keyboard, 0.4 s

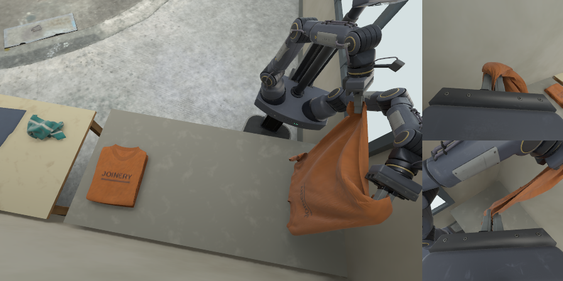R 530 583 365, 33 74 -59, -70 -23 -68, 3. L 476 574 31, -54 27 -80, -83 0 56, 4. Base. Camera 2069, 4 92 38, 100 -4 0

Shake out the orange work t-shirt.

R> x2 L> x4
